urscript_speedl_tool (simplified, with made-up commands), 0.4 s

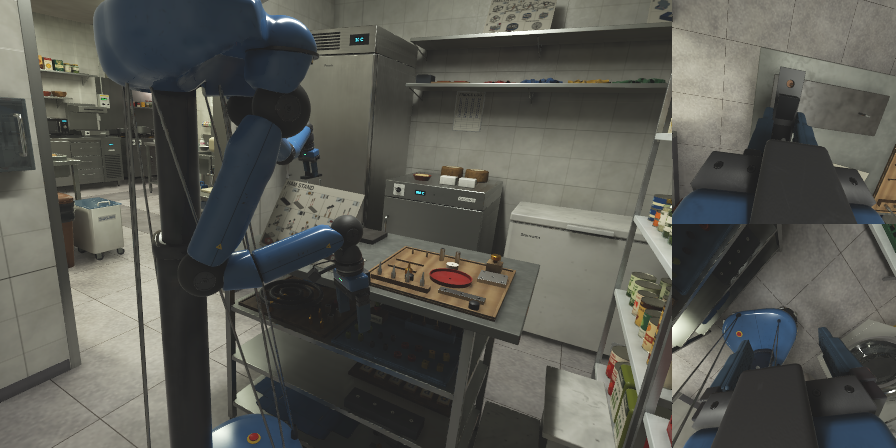R 68 465 853, 14 99 6, 44 -1 -90, 94. L -105 261 1866, 17 96 23, 85 -2 -52, 31. Base. Camera 1383, 1 26 96, 100 -5 0

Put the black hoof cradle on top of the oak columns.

right: speedl(in_tool([0.000, 0.000, 0.000, 0.00, 0.00, 0.00]), a=5)
right: rq_move(0)
left: speedl(in_tool([-0.007, 0.034, 0.020, -0.04, 0.03, -0.01]), a=5)
left: rq_move(254)
set_base([0.000, 0.000, 0.000])
